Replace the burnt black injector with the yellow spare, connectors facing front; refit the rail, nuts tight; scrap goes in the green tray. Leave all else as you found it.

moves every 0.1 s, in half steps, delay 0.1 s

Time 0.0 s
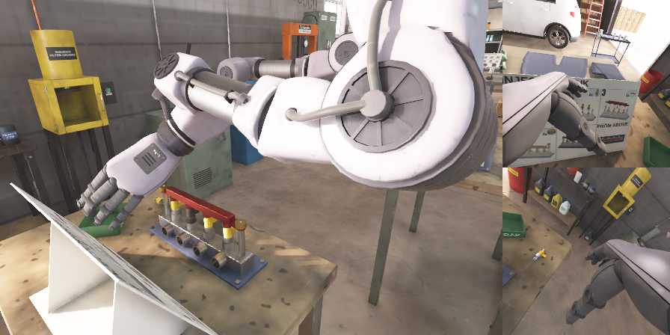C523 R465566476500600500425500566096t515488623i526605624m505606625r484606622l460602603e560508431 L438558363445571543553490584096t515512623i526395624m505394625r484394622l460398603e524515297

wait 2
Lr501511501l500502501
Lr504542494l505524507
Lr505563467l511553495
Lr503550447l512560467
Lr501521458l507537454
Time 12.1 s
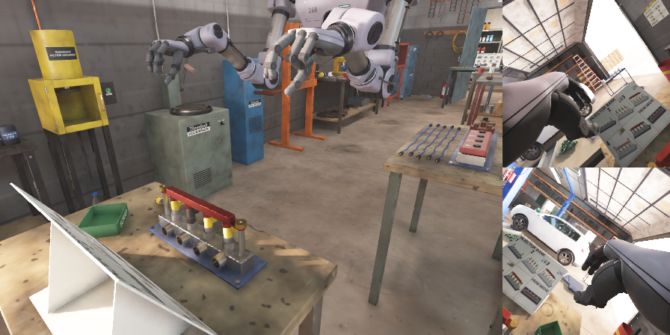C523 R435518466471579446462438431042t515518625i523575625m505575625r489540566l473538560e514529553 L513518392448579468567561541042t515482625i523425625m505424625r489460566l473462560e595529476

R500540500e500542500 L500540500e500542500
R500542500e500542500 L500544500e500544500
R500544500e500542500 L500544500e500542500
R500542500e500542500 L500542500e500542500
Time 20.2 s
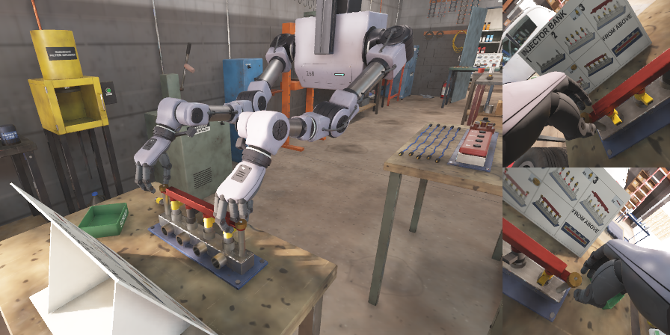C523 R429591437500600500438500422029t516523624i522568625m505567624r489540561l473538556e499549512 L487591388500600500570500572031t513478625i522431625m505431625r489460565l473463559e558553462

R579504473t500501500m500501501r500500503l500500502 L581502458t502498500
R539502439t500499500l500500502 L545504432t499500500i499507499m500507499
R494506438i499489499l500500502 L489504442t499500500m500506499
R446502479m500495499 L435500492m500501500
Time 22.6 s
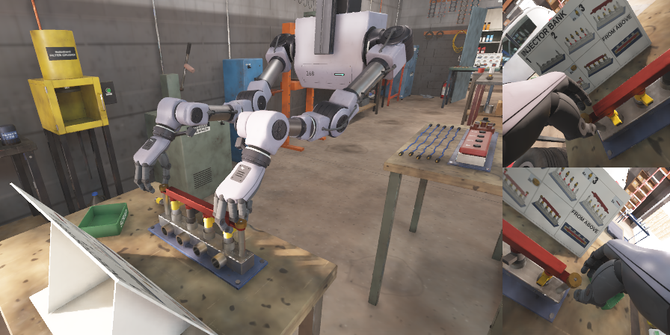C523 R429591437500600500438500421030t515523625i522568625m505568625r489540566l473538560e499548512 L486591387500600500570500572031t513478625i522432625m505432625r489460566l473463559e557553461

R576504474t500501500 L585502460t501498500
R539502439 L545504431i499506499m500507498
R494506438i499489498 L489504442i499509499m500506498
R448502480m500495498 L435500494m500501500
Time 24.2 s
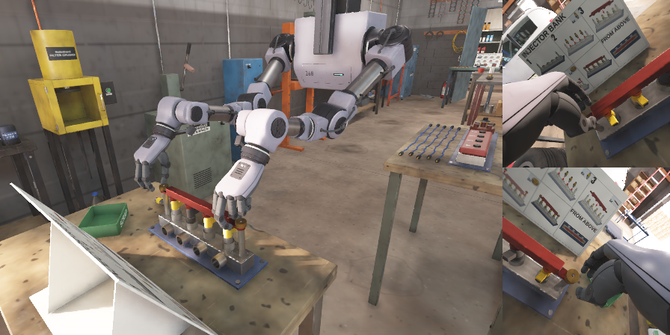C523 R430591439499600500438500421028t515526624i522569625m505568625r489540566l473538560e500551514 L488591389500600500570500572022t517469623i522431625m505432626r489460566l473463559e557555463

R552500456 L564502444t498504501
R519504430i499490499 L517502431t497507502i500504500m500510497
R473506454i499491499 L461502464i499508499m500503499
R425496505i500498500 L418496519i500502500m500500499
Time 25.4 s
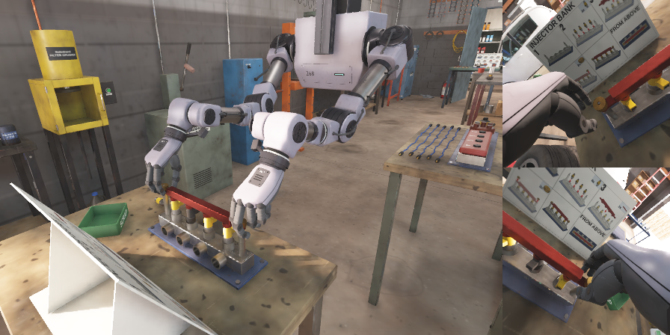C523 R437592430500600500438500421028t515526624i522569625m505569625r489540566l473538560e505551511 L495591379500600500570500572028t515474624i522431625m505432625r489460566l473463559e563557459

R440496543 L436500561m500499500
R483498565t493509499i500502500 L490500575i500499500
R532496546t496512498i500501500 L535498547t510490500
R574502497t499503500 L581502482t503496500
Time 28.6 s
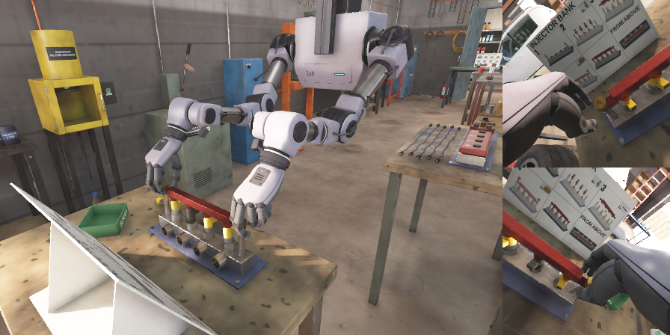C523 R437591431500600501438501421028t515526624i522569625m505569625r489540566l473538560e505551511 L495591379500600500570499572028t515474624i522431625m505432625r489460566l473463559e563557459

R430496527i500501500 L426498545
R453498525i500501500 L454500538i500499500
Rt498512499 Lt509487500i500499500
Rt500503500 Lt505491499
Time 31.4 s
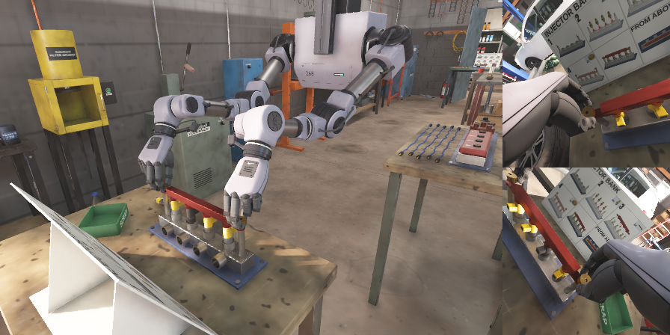C523 R435590434500600500470500404017t516530624i522562625m505564625r489540559l473538555e497549513 L491589385500600500544500590018t516470624i522437625m505438625r489460560l473463555e556554465

L498500499
R496496498 L498498499r500499498l500499498
R496486500500500500500t501517495i500493498r500501499l500501498 L498486499
R497474503 L500472500500502500500m500509496r500499499l500499498
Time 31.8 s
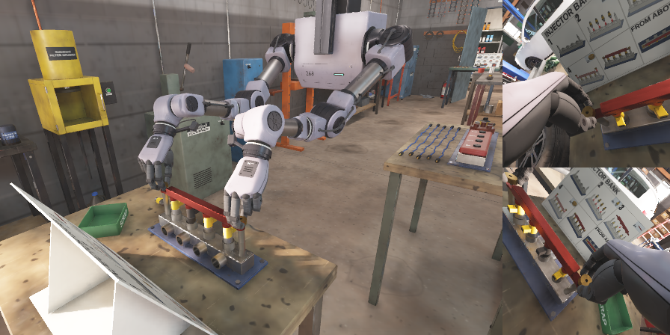C523 R435589434500600500471500404018t513530624i522562625m505564625r488541557l473539553e497548513 L491589385500600500544500590018t516470624i522437625m505438625r488459557l473461553e556554465

R500468515500504500500 L514468504500508500500
R507474532501508498500t502511497i500496499m500493498r500501499l500501499 L531474510500518500500
R516494560501514498500 L552492517501528498500
R520512580500520500500t502513496m500492497 L563506521501534498500
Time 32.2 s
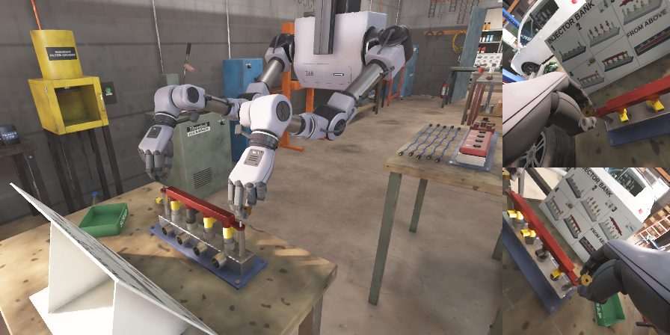C523 R435583439500600500467500406018t514530624i522562625m505564625r488543556l472540551e498551515 L495583386500600500552500586018t516470624i522437625m505438625r488458556l472461551e558556466

R524532591500522500500t501515496i500494498m500491496 L570516524500538500500
R525548584503518499500t502517495i500493498m500490496 L570526526500538500500t500483495r500499499l500499500
R520568567503514499500 L566548524500534500500
R517582545501508498500 L560570523501528498500
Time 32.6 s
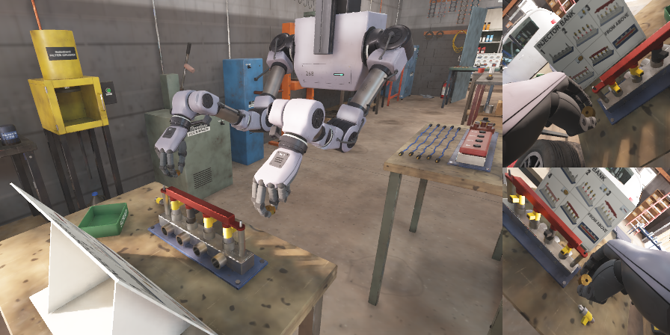C523 R440591456499600500454500411018t514530624i522562625m505564625r488543556l472540551e507567525 L509588392500600499573501569017t516470624i522437625m505438625r488458556l472460551e568568468

R515592529t501514496i500494498m500492497 L543590522503518499500
R512594517t501511497i500496499m500493497 L525600518502508501500
R510584511502500501500 L514600513
R507570510t501512497i500495499 L510586511
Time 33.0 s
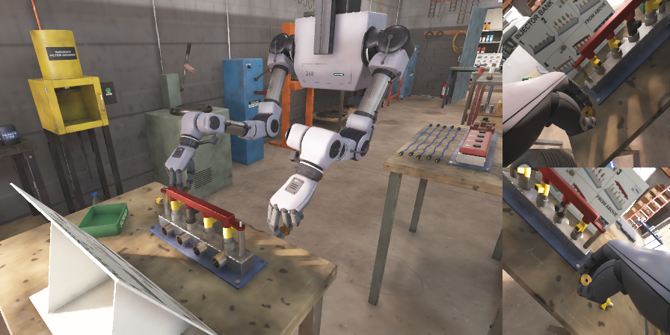C523 R443610462501600500452500412018t514530624i522562625m505564625r488543556l472540551e513575533 L517607396500600500580500560018t515470624i522437625m505438625r488457555l472460551e580577472

R505548504t501514496i500494498m500492497 L506562507
R501536503t501511497i500495498m500493497 L503544503
R500528500 L500532500
R500526500t501508498i500497499m500495498 L500528500t501487496i500506498m500507497
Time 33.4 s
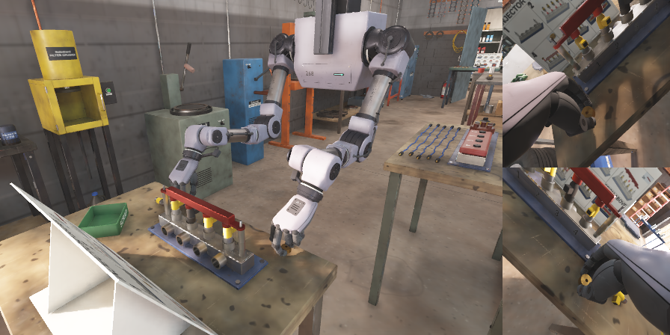C523 R443620463500600501452501412018t514530624i522562625m505564625r488543556l472540551e515577536 L518620397500600500580500560018t515470624i522437625m505437625r488457555l472460551e584580476

Rt500503499i500499500m500498499 Lt500496499i500502500m500502499
Rt500499500i500500501m500501500 Lt500501500i500499500m500499500
Ri500501500
Rm500501500 Lt500501500i500499500
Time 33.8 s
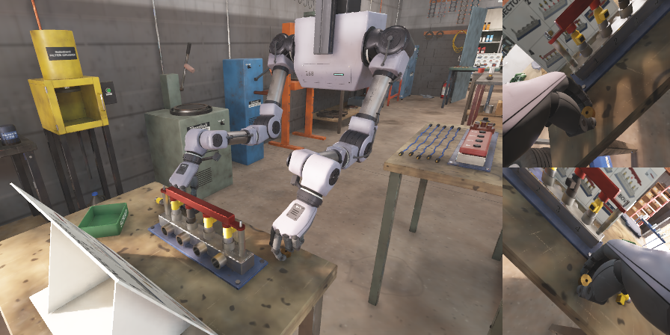C523 R443622463500600500452500412020t514528624i522563625m505565625r488543556l472540551e515577536 L518622397500600500580500560020t515471624i522436625m505436626r488457555l472460551e585580476

Rt500499500i500502500m500501500 Lt500501500i500499500m500499500
Rt500497500i500503500m500503500 Lt500503500i500497500m500497500
Rt500494500i501507500m500505500r500499503l500499502 Lt500506500i501494500m500492500r500501503l500501502
Rt501493500i501508500r500499505l500499504 Lt500507500m500492500r500501505l500501504
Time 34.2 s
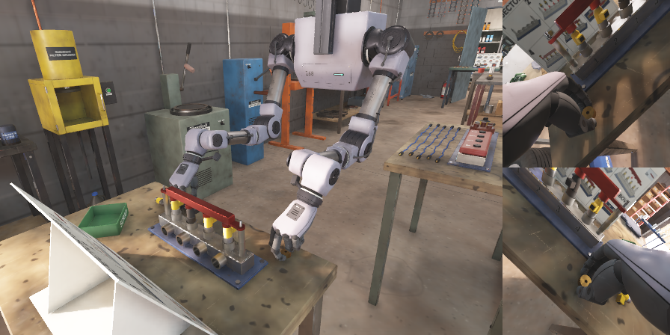C523 R443622463500600501452500412024t514527624i522565625m505568625r488543556l472540551e515577536 L518622397500600500580500560024t515473624i522433625m505434625r488457555l472460551e585580476

Rt501494500i501507500m500502500r500499505l500499504 Lt500507500m500493499r500501506l500501504
R500492500t501496500r500499505l500499505 L500492500r500501506l500501505
R500470500r500499505l500499504 L500470500m500499500r500501505
R498444499t500501500i500499500r500499504l500499504 L499444497t500499500m500502500r500501504l500501503
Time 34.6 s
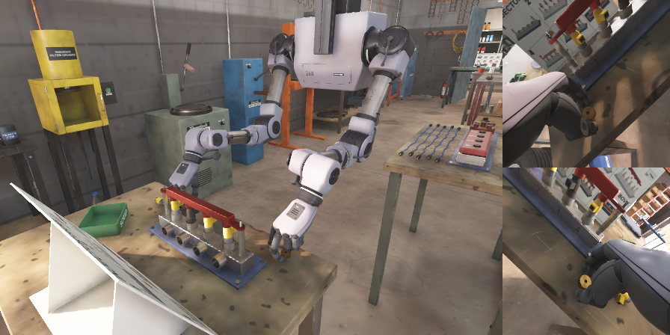C523 R444621463500600501452501412036t515520624i523573625m505571625r489541562l473538556e515577536 L518621397500600500580500560037t515480624i523429625m505426624r489459563l473461557e585580476

R496420494t500502500i500498500 L496420494t500497500m500503500l500501502
R492404490r500499501 L491404491m500502500
R487400481498502499500 L484400486
R484402473496502494500t500499500i500502500m500502500 L474402481505498504500t500502500i500498500m500498500
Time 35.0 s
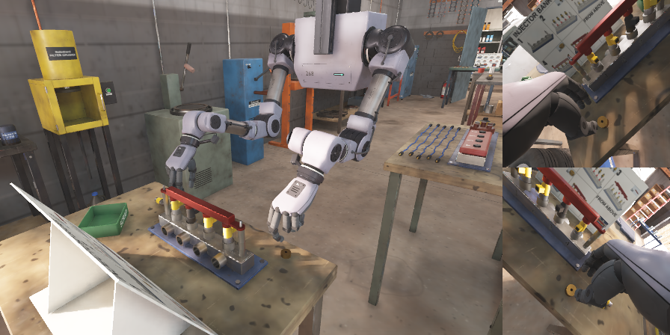C523 R442604462500600500451500413034t515522624i523572625m505571625r489540566l473538559e514575533 L517604396500600500580500560034t515478624i523429625m505429625r489460566l473462559e582578474

R486412458490506484500 L461414480515496511500
R489430448484508477500m500502500 L450430484520492518500
R494454446481510474500 L448454489523490522500
R497472450482510472500 L449472492525488523500
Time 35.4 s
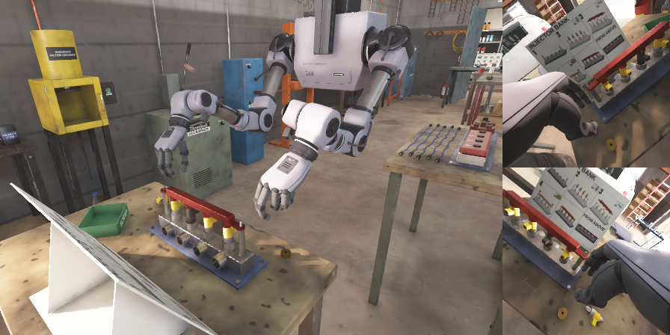C523 R440587452511599491447499415037t515521624i523573625m505573625r489540566l473538559e506567526 L508587393490599510577502564038t515480624i523427625m505427625r489460566l473462559e575571465

R499482451480512471500 L451482492527488523500
R498484448478512472500 L448484493526488525500
R499486451480512473500 L450486494526490525500
R500492452480512473500 L451492497524490524500
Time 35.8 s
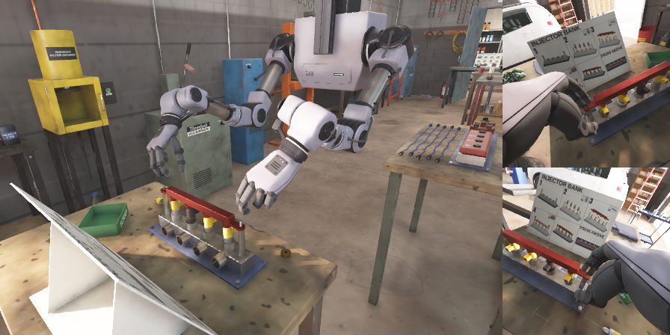C523 R441583441530592476440499420037t515521624i523574625m505573625r489540566l473538559e500562523 L496583392472592527571501570038t515480624i523427625m505427625r489460566l473462559e572565459

R500500452481510476500 L452498495523490522500
R502512457483508479500 L455512497518490517500
R503530464489506486500 L465530499512494512500
R506544472494504493500t500502500i500498500m500497500 L472544503506496507500t500498500i500502500m500502500
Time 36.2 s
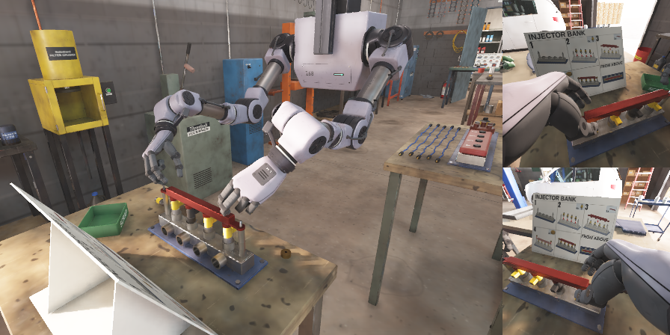C523 R441584430543582463435500424037t515521624i523574625m505573625r489540566l473538559e496557521 L486584392458582538566500575038t515480624i523427625m505427625r489460566l473462559e570561456

R507546481t500504500i500496500m500495500 L480546504t500495500i500504500m500504500
R505538489t500504500m500495500 L488538503
R503520495t500504500i500496500m500495500 L495520502t500496500i500504500m500504500
Rt500503500i500496500m500495500 Lt500497500i500504500m500504500
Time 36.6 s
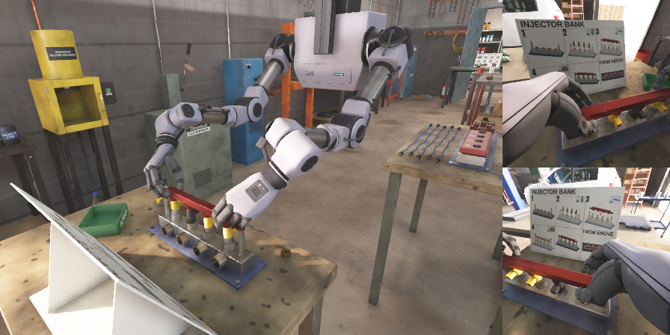C523 R443592427545581462434500425029t515525624i523570625m505568625r489540566l473538559e496555520 L482592392456581539566500575030t515475624i522431625m505430625r489460566l473462559e569561456

R500500500t500503500i500496500m500495500 Lt500497500i500504500
Rt500503500i500496500m500495500 Lt500497500i500504500m500504500
Rt500503500i500496500m500499500 Lt500497500i500504500m500504500
Rt500503500i500496500 Lt500497500i500504500
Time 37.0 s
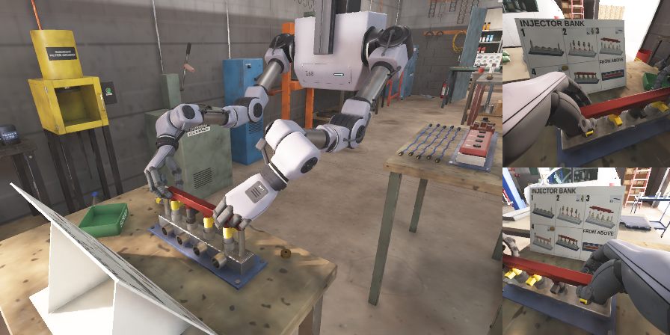C523 R443592427544581461434500425021t515528624i522565625m505563626r489540566l473538559e496556520 L482592392456581538566500576022t515472624i522435625m505435625r489460566l473462559e569561456

Rt500499500i500496500m500501499 Lt500496500i500499500m500504500
Rt500502500i500499500m500498499 Lt500495499i500502499m500502499
Rt501510498i500496499m500494498r500500499l500500499 Lt501488496i500506498m500505498r500500497l500500498
Rt501518495i499492497m500490497r500500497l500500497 Lt502480493i499510497m500508496
R500494500t502520493i499490496m500489496 L500494500m500509496r500500497l500500497
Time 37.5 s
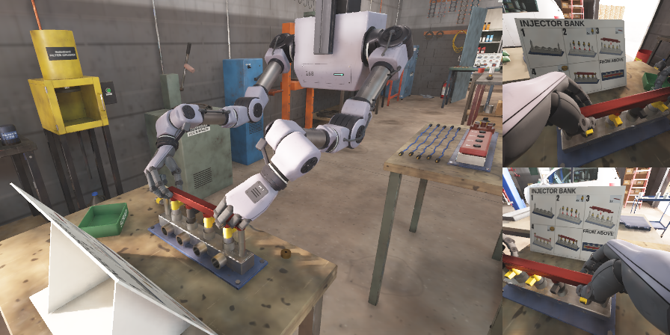C523 R443592427544581461434500425018t516530624i522563625m505563625r489540565l473538559e496556520 L482592392456581538566500576018t515470624i522437625m505437625r489460564l473462558e569561456

R500480500t502520493i499489497m500489496r500500497l500500498 L500480500t502481494i499510497m500510496r500500497
R499462502i499489497r500500497l500500498 L500462500l500500498
R501450503l500500498 L501450503r500500497l500500498
R513452515i499489496m500488495r500500497l500500498 L512454517r500499497l500500498
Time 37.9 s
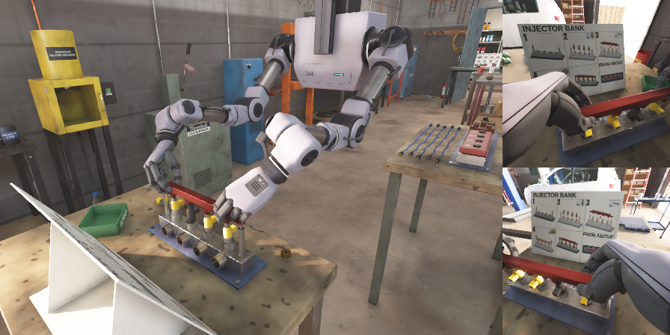C523 R443587427544581461434500425016t515531624i522563625m505562625r489540561l473538556e496556519 L482587392456581538565500576017t515469624i522437625m505437625r489460561l473462556e569561456

R539470545 L539472545
R561496568r500501497l500501498 L561496568r500499497l500499498
R571516579 L570516577
R560536570 L561536568
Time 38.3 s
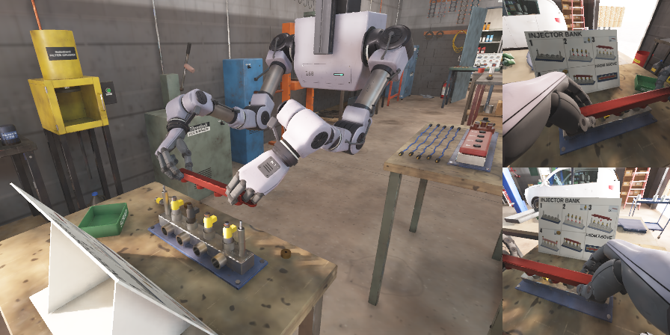C523 R452582437544581461434500425016t515530624i522562625m505562625r488540558l473538553e503564524 L491582403456581538565500576017t515469624i522437625m505437625r488458557l473462553e573568463

R542566548r500501499l500501498 L542566548r500499499l500499498
R523592526 L523592526
R510604511 L512604512
R505596504r500502499l500501499 L505596504
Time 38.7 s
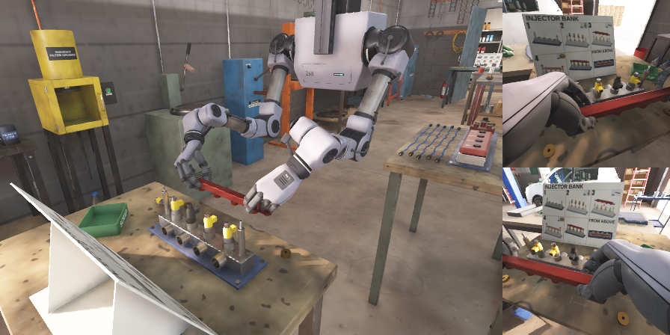C523 R460597446544581461434500425016t515530624i522562625m505562625r488542557l472539551e514576534 L499597412456581538565500576017t515469624i522437625m505437625r488457556l472461551e582578475

R501584503 L502584501
R501566503 L502566501
R499546502 L502546501
R500534500 L500534500500500500500
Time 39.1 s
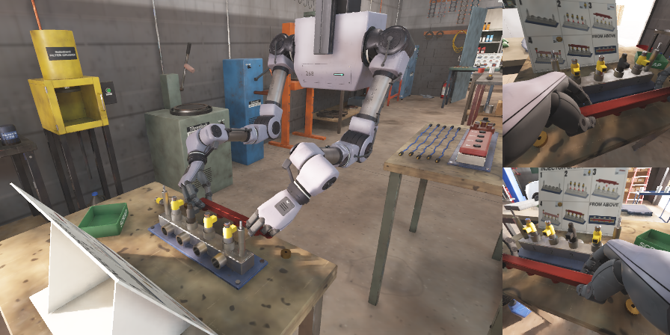C523 R460614447544581462434500425016t515530624i522562625m505562625r488543556l472540551e515578537 L499614412456581539566500575017t515469624i522437625m505437625r488457556l472461551e585580476

R498528499 L499528497
R500524500t501513496i500494498m500493497 L501524498t501489497i500506499m500506498l500499500
Rt500502500i500499500m500499500 L500512500t500498500i500501500m500501500l500499500
R500500500t500499500i500501500m500501500 L500502500t500501500i500499500m500499500l500501500
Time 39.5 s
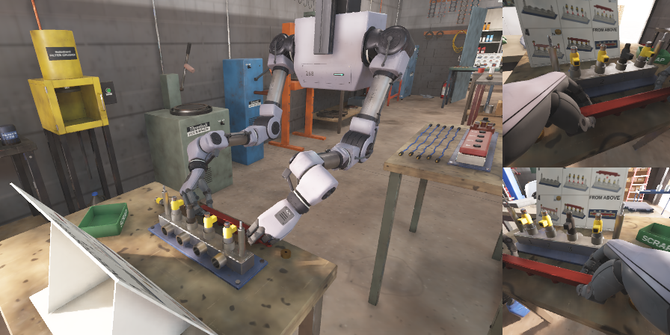C523 R460620447544581461434500425017t515530624i522562625m505562625r488543556l472540551e515578538 L499619412456581539566500575017t515470624i522437625m505437625r488457556l472460551e586581476

Ll500501500
Rt500500499i500501500m500501500 Lt500500499i500499500m500499500
Ri500501500m500501500 Li500499500m500499500
Rt500497500i500504500m500504500 Lt500503500i500496500m500496500
Rt500492500i501508500m500509500r500498504l500498504 Lt500508500i501493500m500493500r500501504l500501503
Rr500499505l500499504 Lr500501505l500501505
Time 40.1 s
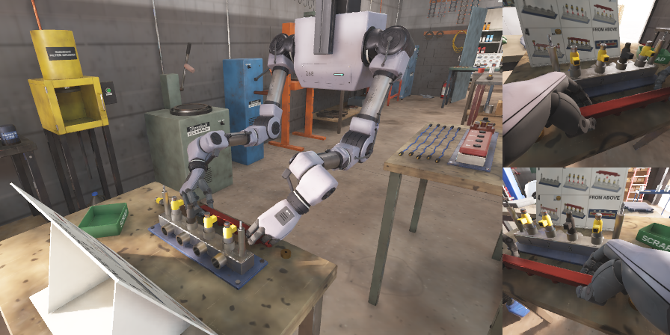C523 R460619447544581461434500425022t515527624i522565625m505565625r488543556l472540551e515578538 L499620412456581539566500575022t515472624i522435625m505434625r488457556l473461551e586581476

Rt500496500r500499505l500499504 Lt500504500m500496500r500501506l500500506
R497496501i500502500r500499505l500499505 L503494499i500498500r500501505l500501505
R493476506t500501500r500499505 L507476494r500501505
R485454513r500499504l500499503 L515454487
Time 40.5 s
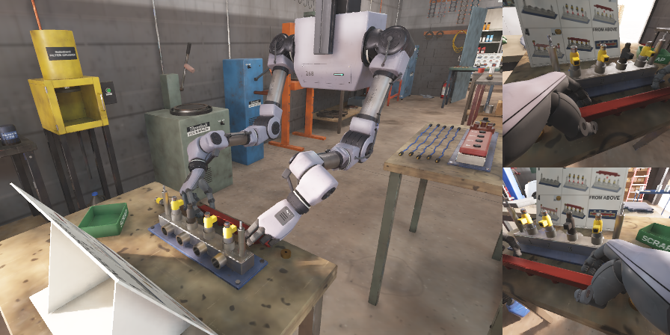C523 R460619447544581461434500425036t515520624i523572625m505572626r488542562l473538556e515578538 L499619412456581539566500575035t515479624i523428625m505428625r489459562l473462557e586581476

R476432524r500499502l500500502 L527432480l500500501
R468420536r500499501l500500501 L539418472
R462414544499498502500 L546414468498500499500
R461416546502496505500t500498500i500502500m500502500 L548414467495500502500
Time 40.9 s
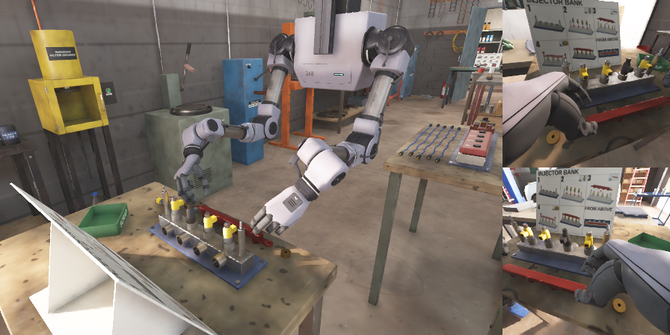C523 R455606451544581461434500425036t515521624i523572625m505573626r489540566l473538559e511578540 L505606408456581538566500576036t515478624i523428625m505428625r489460566l473463559e589581473

R463428542504490515500 L541420468484502501500
R470440537504484524500 L536426470472502503500
R476460528505480527500 L522440477468502503500
R482474520506480529500 L515454483465502504500
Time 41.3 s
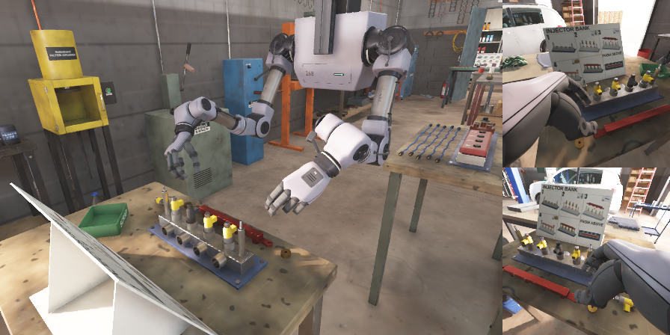C523 R447591460537586465439494421039t515520624i523574625m505574626r489540566l473538559e504577545 L514589401455585529566510575036t515478624i523428625m505428625r489460566l473463559e595581467

R487484514505480531500 L507462485463502503500
R492490512505480531500 L506470487463502503500
R492492512506482529500 L503472488465502504500
R492492512506482529500 L503472488464502506500
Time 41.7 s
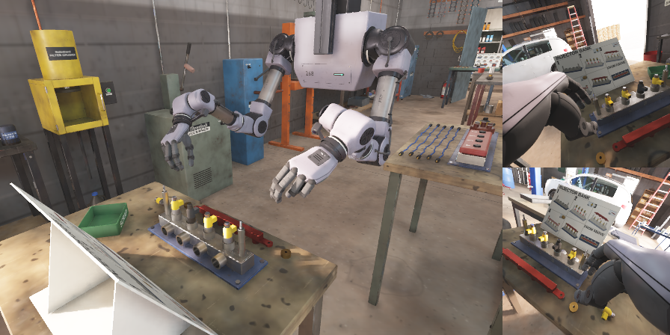C523 R444587464521594473454486412040t515520624i523574625m505575626r489540566l473538559e502577545 L516580397453588506566530568036t515478624i523428625m505428625r489460566l473463559e596582469

R491492509505480531500 L503472488463502505500
R493494510505480531500 L503474488463502503500
R492494512506480529500 L503474488463500503500
R492494512508480530500 L503474488465500504500
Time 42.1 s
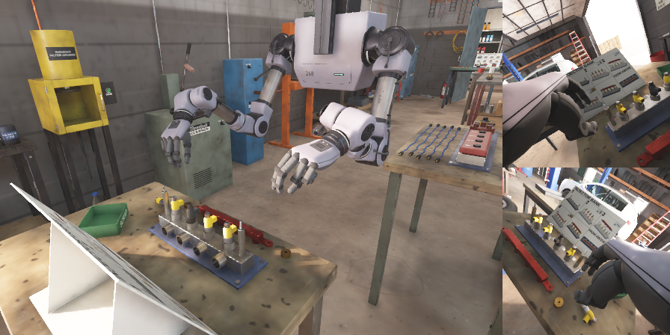C523 R441585467503598479470481407040t515520624i523574625m505575626r489540566l473538559e503577544 L517575393451586484566549557036t515478624i523428625m505428625r489460566l473463559e597583473

R490492511505482531500 L502480492472502503500
R493492510505482531500 L502486492479502501500
R492494512505480531500 L502494496488500501500
R491494514505480531500 L501498498
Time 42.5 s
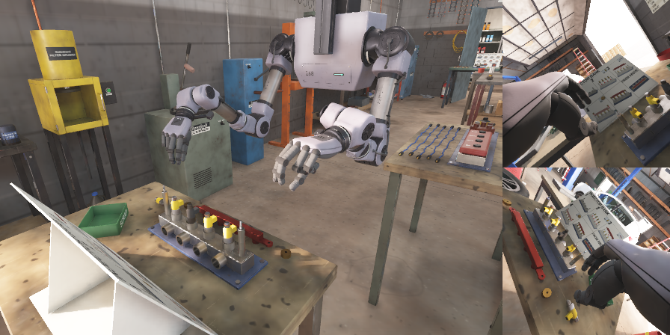C523 R439584469484597482488480403040t515520624i523574625m505575626r489540566l473538559e504578545 L517570391449580467566560545036t515478624i523428625m505428625r489460566l473463559e598584475

R491494514506482529500
R492494512505482531500
R490494511505480531500
R490496513505480531500
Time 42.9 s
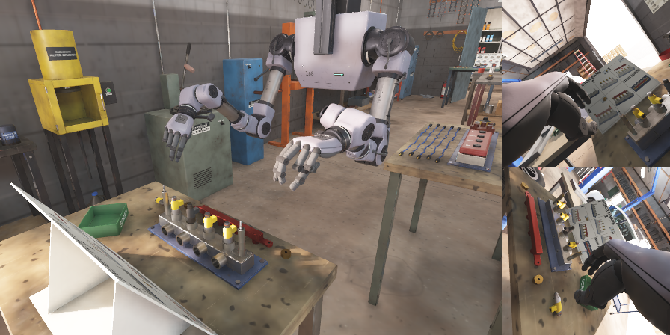C523 R436582472464592483506484402040t515520624i523574625m505575626r489540566l473538559e506579546 L517570390449579465566561544036t515478624i523428625m505428625r489460566l473463559e598584476

R491494514506482529500
R491496514506482529500
R492494512505480531500
R490496511506482529500
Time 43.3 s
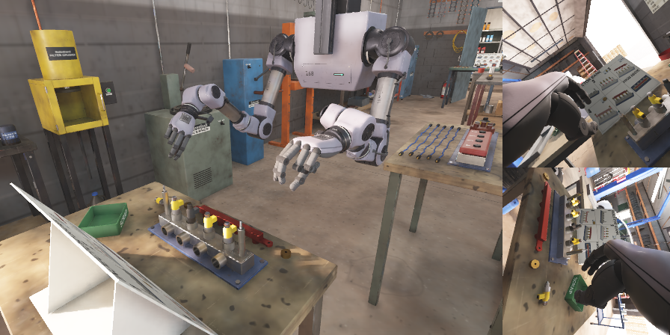C523 R434581475447583480523491403040t515520624i523574625m505575626r489540566l473538559e507580549 L517570390449579466566561544036t515478624i523428625m505428625r489460566l473463559e598584476

R493498510504486524500
R494498508502488519500
R497498505502494510500
hold
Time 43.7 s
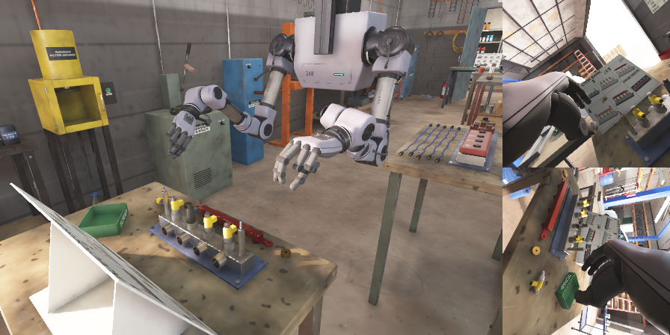C523 R432580477436573476535499406040t515520624i523574625m505575626r489540566l473538559e508582552 L517570390449579466566561544036t515478624i523428625m505428625r489460566l473463559e598584476

R500500500500500500500
hold
R500500500
B500500501
